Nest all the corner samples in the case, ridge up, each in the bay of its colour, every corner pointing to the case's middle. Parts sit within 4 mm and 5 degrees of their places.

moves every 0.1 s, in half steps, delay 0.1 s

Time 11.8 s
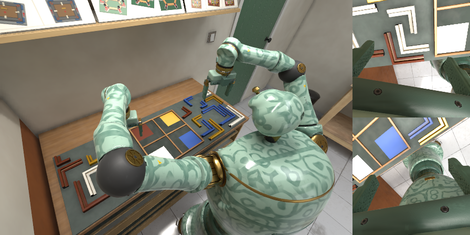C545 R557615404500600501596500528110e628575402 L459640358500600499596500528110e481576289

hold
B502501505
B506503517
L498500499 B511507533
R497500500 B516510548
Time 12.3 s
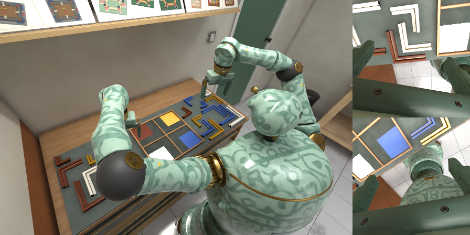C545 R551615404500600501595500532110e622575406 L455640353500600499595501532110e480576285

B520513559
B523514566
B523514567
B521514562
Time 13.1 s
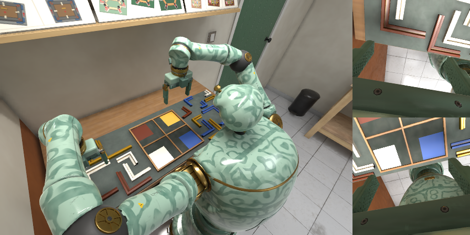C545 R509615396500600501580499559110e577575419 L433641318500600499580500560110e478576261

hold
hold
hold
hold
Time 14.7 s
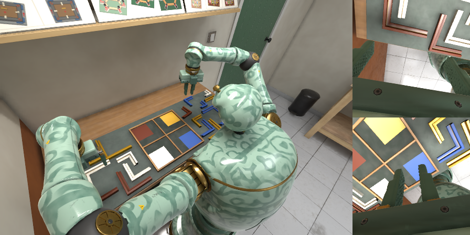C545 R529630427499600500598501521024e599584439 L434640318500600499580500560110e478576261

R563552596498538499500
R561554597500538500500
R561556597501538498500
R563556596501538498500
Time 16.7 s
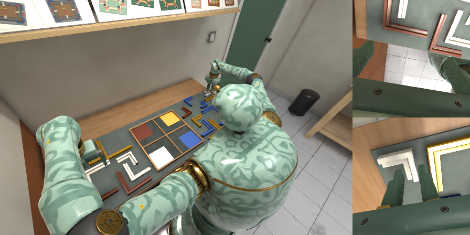C545 R581682510500600500560500420024e625619453 L434640318500600499580500560110e478576261

hold
hold
R498498499
hold
R498498499
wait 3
R501512496
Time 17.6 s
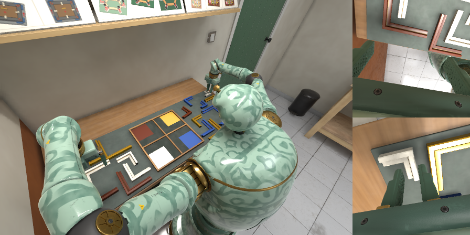C545 R580682510500600500560500420024e625619453 L434640318500600499580500560110e478576261

R502524491
R501526493
R501522498
R501518498
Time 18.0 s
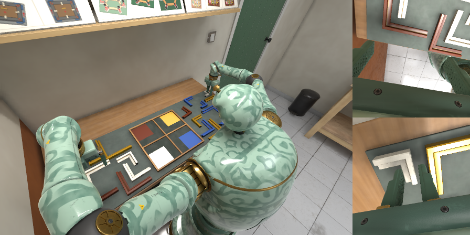C545 R580687509500600500561500420024e626622453 L434640318500600499580500560110e478576261

R501512498
R500506500
R500502500500500500476
hold
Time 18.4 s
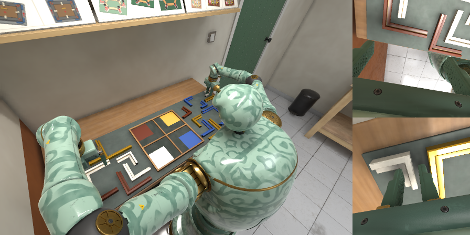C545 R580689509500600500561500420024e626623454 L434640318500600499580500560110e478576261

hold
hold
hold
R501488498
R501474498
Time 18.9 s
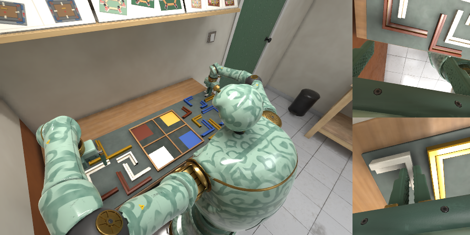C545 R580688509500600500561500420009e626622453 L434640318500600499580500560110e478576261

R501460498
R500454497 L501498498500500500460
R494462489500496500500 L503498503500504500460
R485478474500492500500 L503498508500508500460e488514495
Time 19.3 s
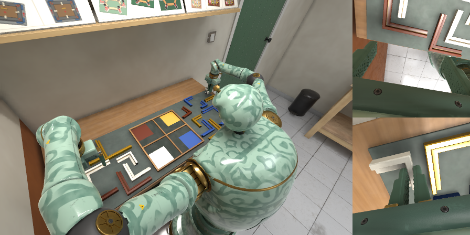C545 R580681509500600500561500420009e627619453 L434640318500600499580501559087e478576261

R472486447500484500500 L504504517500516500460e474526493
R456488420500476500500 L508512525500524500460e470528498
R444488399500470500500 L511520530500530500484
R439490390498466499500 L511522536500534500500
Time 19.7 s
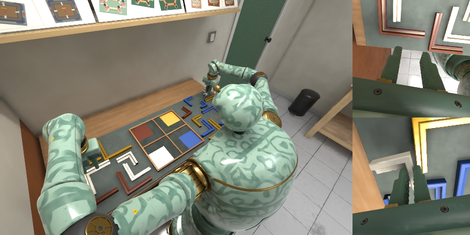C545 R573678496500600501571501430009e631616452 L435642322500600499588501548025e474580261

R436490384497464500500 L510524538500534500500
R434490383497464500500 L511526536502534501500
R436490381499464502500 L513528537503536500500
R436492381500464500500 L513526537503536500500
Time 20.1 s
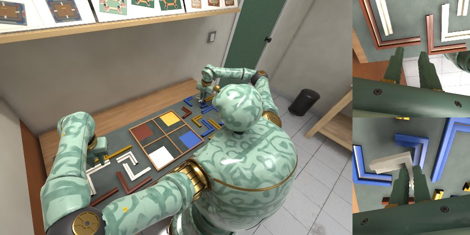C545 R560676472500600501587500450009e630614452 L438647330499600499597501524025e467584264

R436494384498464499500 L511528536500534500500
R434496383497464500500 L511530536500534500500
R434496383497464500500e431486501 L510530538500534500500
R434496383499464502500e419484496 L511530536502536501500
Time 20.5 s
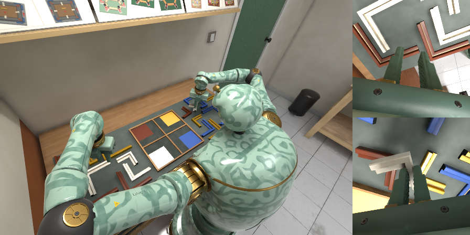C545 R545675444500600501597500478009e617611453 L440654339500600499600500495025e459589270

R434496383499464502500 L511530536503536500500
R434498383499466502500 L513532537503534500500
R434500383500466500500 L511534539502534501500
R434500383500464500500 L511534536502534501500
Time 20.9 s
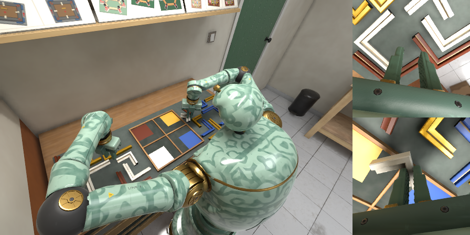C545 R531675420500600501600500503009e597608450 L443662347499600499595500470025e454592277

R433500382497464500500 L511534536501536498500
R433502382497464500500 L511534536501536498500
R434502383499464502500 L511536539502534501500
R434502383499464502500 L513538537502534501500
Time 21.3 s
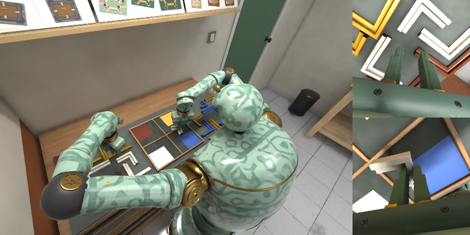C545 R518675395501600501596499529009e574608439 L445669355500600499584500446025e451593286

R434504380499464502500 L511538536502534501500
R433504382499464502500 L511536536503534500500
R438506391499468502500 L510536535501532498500
R447506405497472503500 L508534531500528500500
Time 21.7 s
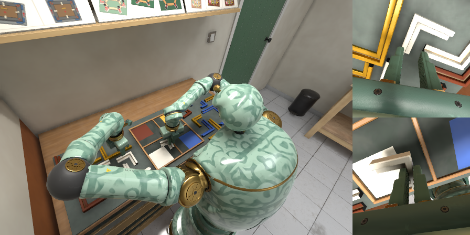C545 R506676374501600501587499550009e559608427 L447677362500600500570500429025e448595293

R462508431497480503500 L506528521502520501500e490518523
R478510458499486502500 L505518512502512501500
R489506480 L503510505
hold
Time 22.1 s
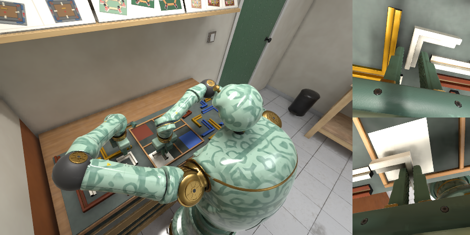C545 R499678362500600501580499561009e549610414 L448682366500600499561500420025e446598299

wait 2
R501500498
hold
L501498498
L500498497
L500498497
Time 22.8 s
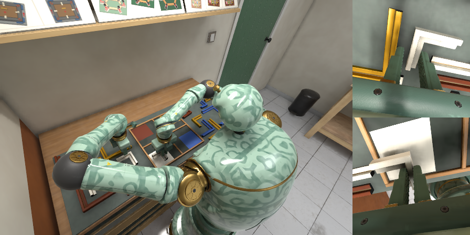C545 R499678361500600500579500561009e549610413 L448682366500600500561500421025e446598299

hold
hold
R503516497498500499500 L506512500
R502532494 L510524498
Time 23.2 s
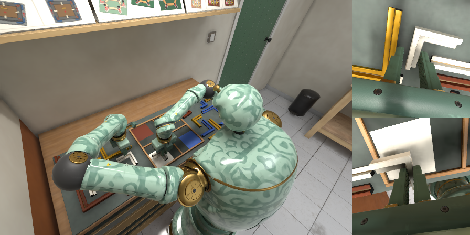C545 R499679361500600500579500561009e548611413 L448683366500600500561500421025e446598299

R500534494 L507528498
R500526497 L501524498
R501518498 L501518498
R501514498 L501512498
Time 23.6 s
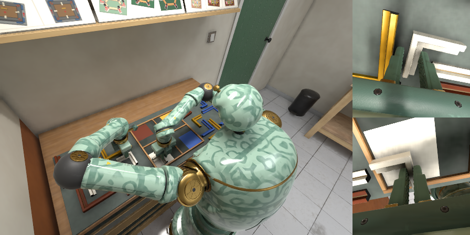C545 R499685360501600500580500561009e547615413 L449688365500600500561500421025e445600301

R500508497 L500506500
R500504497500500500510 L500502500500502500476
R501502498500500500503
hold
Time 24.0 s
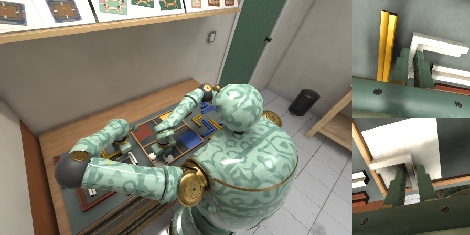C545 R499687360501600500579500561015e547616413 L449689365500600500560500420009e445600301

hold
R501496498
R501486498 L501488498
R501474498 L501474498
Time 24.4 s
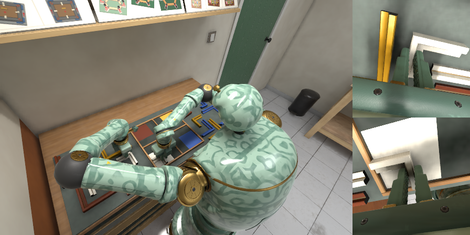C545 R499686360501600500579500561012e547615413 L449689365500600500560500420009e445600301

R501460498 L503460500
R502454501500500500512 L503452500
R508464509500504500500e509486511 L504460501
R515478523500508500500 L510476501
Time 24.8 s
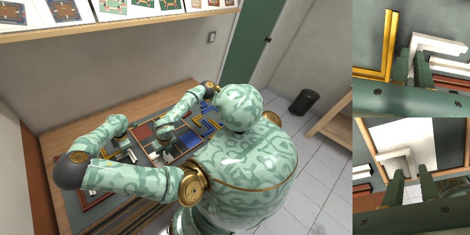C545 R499678360500600500580500560024e548611413 L449681365500600500560500420010e447597299

R529488549500518500500 L519486503
R547492574500530500500 L529486504
R560496593500538500500 L536486504e505490504
R566498601500540500500 L539488504e503492505
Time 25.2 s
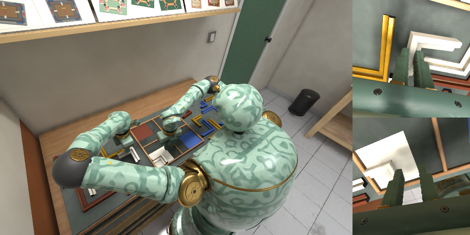C545 R508676375500600499590500543024e559609427 L455677366500600500560500420010e448594300

R568498606501542498500 L539490504
R568500606501544498500 L541490504
R566500607501544498500 L541492504
R566502607500542497500 L541492504
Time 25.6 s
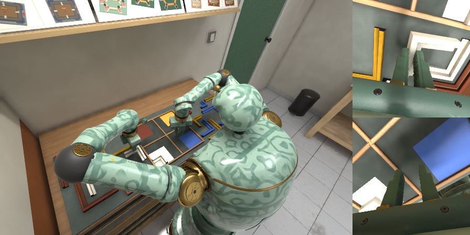C545 R522676397499600500599501514024e578609443 L463675367500600500560500420010e449591302

R566502607501542498500 L541494504
R568504606501544498500 L539496504
R568506606500544500500 L540496503
R566508607500542500500 L541496504
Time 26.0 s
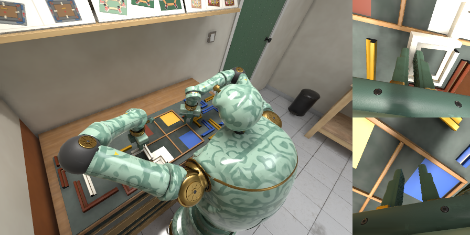C545 R534676417500600499599500486024e595610450 L470675368500600500560500420010e451588305

R566508607501542498500 L541498504e501500517
R568508608501544498500 L539500504e495508515
R566508607501544498500 L537502503e497506519
R566510607501542498500 L539502504e499502520
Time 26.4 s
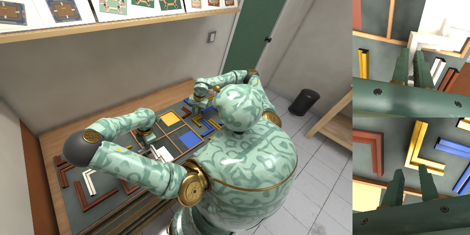C545 R547678440499600499590500456024e617613453 L479675369500600500560500420010e452587309

R566512607501542498500 L541504504e496510523
R566514607501542498500 L540506503e495516525
R560514599501540498500 L537506503e493518523
R553514585501534498500 L531506503e492520522
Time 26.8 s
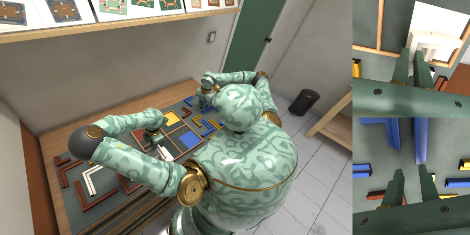C545 R561681462500600499573500431024e631615452 L487676370500600500560500420010e451589314

R537514561503524500500 L521508503e493518518
R523514538503514500500 L513512500e492518512
R510508516501508498500 L507508498
hold
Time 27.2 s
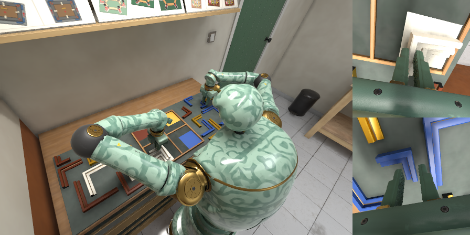C545 R568684474500600500561500421024e636618451 L491678370500600500560500420010e450593318

hold
R501500498
hold
hold
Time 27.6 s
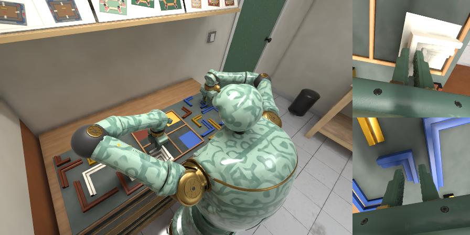C545 R568684474500600500560500420024e636618451 L491678370500600500560500420010e450593318

hold
R503500500
hold
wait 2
R500498494 L504500498484498488500
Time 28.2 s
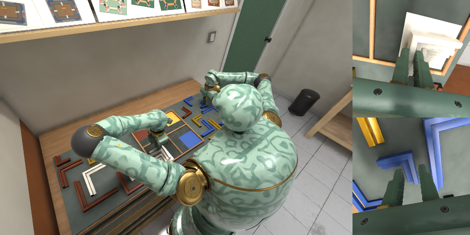C545 R568684474500600500560500420024e636618451 L491678370500600500560500420010e450593318

R499500492 L508502497469500478500
R498508496 L507512498476500482500
R498518499 L503524500491500492500
R500518497 L501528498
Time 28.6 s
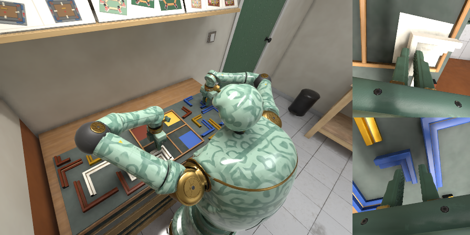C545 R568685473500600500560500420024e636618451 L492679370510598485559482422010e450595323

R501516498 L501524498
R500512500 L500518497e495516503
R500510500 L500514497e496516505
L500510497
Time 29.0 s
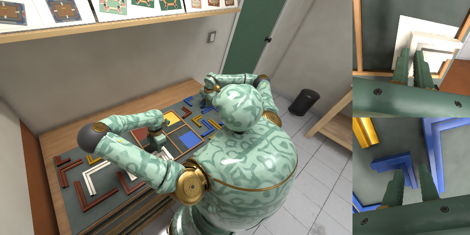C545 R568689473500600500560500420024e636620451 L492684370511598484559481422010e449598325

R501502498502500501476 L500504497500500500510
L500500497500500500503
L501500498
hold
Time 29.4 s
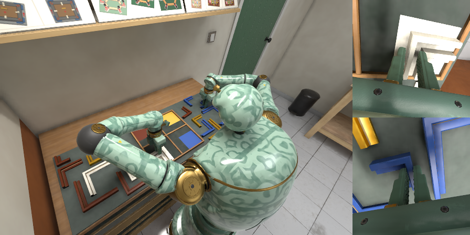C545 R568689473500600501560501420009e636620451 L492685369511598484559481422013e449599325

R500498500 L501498498
R500488500 L501488498
R501474498 L501476498
R501458498 L501460498
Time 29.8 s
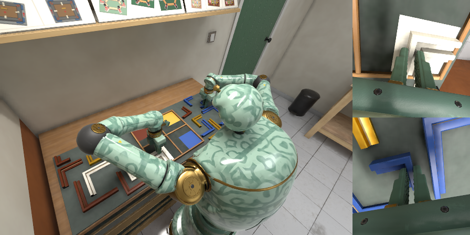C545 R568688473500600500560501420009e637619451 L492684369511598484559481422013e449598324

R500452497 L501452498500500500512
R497462492498508499500 L497462497500496500500
R494476482498520499500 L492478493502490501500
R486484464500542500500 L483490486502478501500
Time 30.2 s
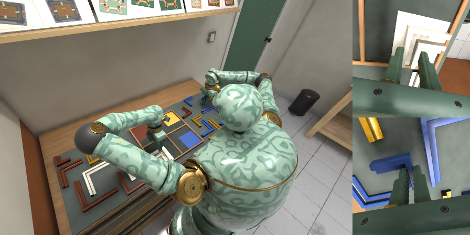C545 R567680472500600500557500418009e637616451 L492676369511598485561481423025e450593320

R480486446500564500500 L476492479503468503500e489502451
R475488431500580500500 L468496473503460505500
R473490424498590499500 L465498470503454505500
R471490423498594499500 L464500469503452505500
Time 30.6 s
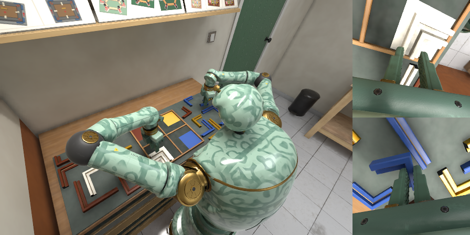C545 R563677460500600501512501401009e635617451 L486675364512599490579485440025e448593308

R471492423500594500500 L465502467502454504500
R471494423500596500500 L466504469502454504500e496514441
R471496423500596500500 L466504469502454504500e498514441
R471496423498594499500 L465504467502454507500e500518442
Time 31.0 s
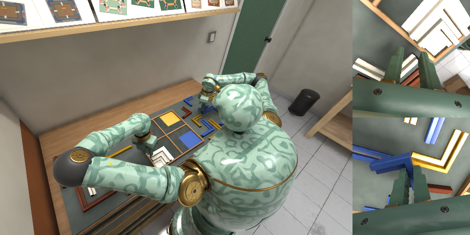C545 R557676444500600501445500416009e628619453 L479676358511599496595488470025e448596295

R471498423497594500500 L465506467501454508500
R471500423499594502500 L466508466499452507500
R471500423500596500500 L468510467499452504500
R470500424500596500500 L468510467499454504500
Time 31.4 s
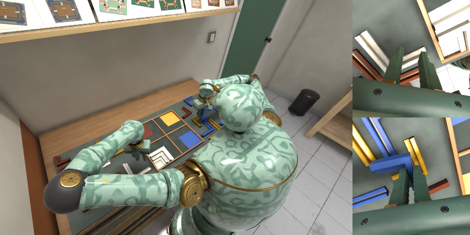C545 R551675427499600500404499471009e617623454 L471677351507600500600493505025e448600283

R470502424500594500500 L466512466499454507500e505530451
R473506424500594500500 L466514466498454509500e504536453
R473506424500594500500 L468514464498454506500e507536461
R473508430500588500500 L471514467496456505500e507530464
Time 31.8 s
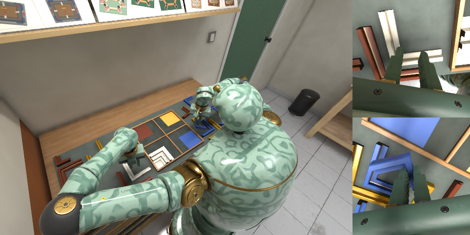C545 R545676413499600500405499530009e606627454 L465679345503600502594496534025e449605275

R477510438500576500500 L474516472496462505500e505530470
R485512456499554502500 L483516480497474503500
R491512474499532502500 L489514488497486503500
R496508489500514500500 L497508495499494502500
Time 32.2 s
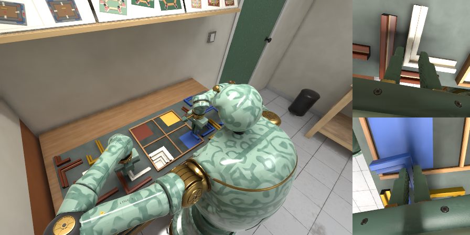C545 R540678400499600500436499577009e591635450 L459683339501600500580499559025e450613269

R500502497500504500500
L501500498
hold
R500502500 L501500498
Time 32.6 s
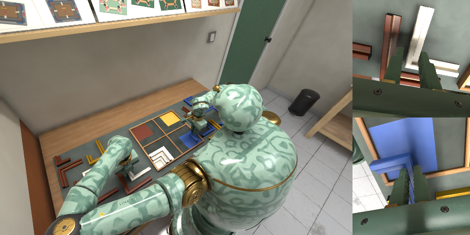C545 R540679399499600500439499579009e591635450 L459684338500600500579500561025e450613268

R497512500 L503506500
R496522499 L504514498
R497524497 L503518500
R500522497 L501518498
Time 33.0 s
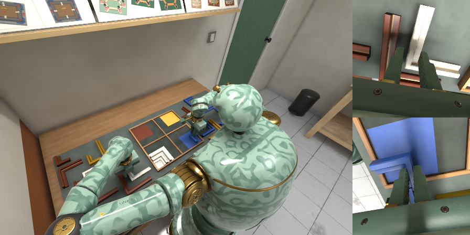C545 R539682399499600500439500579009e590638450 L459686338500600500580500561025e450614269

R503518500 L501514498
R503514500 L502508501502500501500
R503510500 L502504501
R501506498500500500510 L500502500500500500476
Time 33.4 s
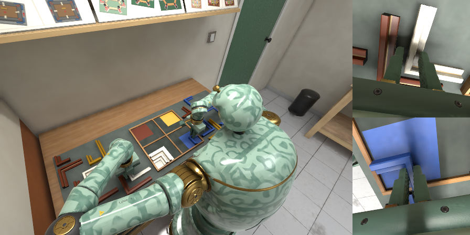C545 R540686399499600500439499579009e591640450 L459689339500600500580500561025e449614269

R501502498500502500503
hold
hold
R500496500 L501498498
